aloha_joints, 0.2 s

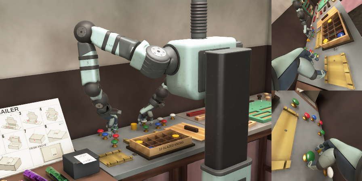R joints 93 15 28 78 -5 0 -67, 548 -85 823, -1 -1 -100, 64 77 -1, 27, tips 13 12 105, 13 67 105, 5 37 62, -8 34 55. L joints 124 33 -27 132 -43 8 -102, 323 262 911, 0 1 -100, -61 79 1, 23, tips 12 -15 104, 12 -64 105, 5 -36 62, -8 -34 55. Torso joints 821. Base. Camera -992 1035 1451, 80 -55 -22, -57 -82 -3
[2.166, 0.572, -0.464, 2.301, -0.745, 0.147, -1.779, 0.29, 0.012, -0.015, 0.104, 0.012, -0.064, 0.105, 0.005, -0.036, 0.062, -0.008, -0.034, 0.055, 1.618, 0.259, 0.482, 1.355, -0.089, -0.001, -1.172, 0.33, 0.013, 0.012, 0.105, 0.013, 0.067, 0.105, 0.005, 0.037, 0.062, -0.008, 0.034, 0.055, 0.821, 0.000, 0.000, 0.000]

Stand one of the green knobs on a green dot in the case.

[2.166, 0.573, -0.465, 2.302, -0.745, 0.148, -1.780, 0.28, 0.012, -0.014, 0.104, 0.012, -0.064, 0.105, 0.005, -0.037, 0.062, -0.008, -0.034, 0.055, 1.577, 0.252, 0.480, 1.314, -0.111, -0.005, -1.178, 0.36, 0.012, 0.011, 0.105, 0.013, 0.068, 0.105, 0.005, 0.037, 0.062, -0.008, 0.034, 0.055, 0.821, 0.000, 0.000, 0.000]
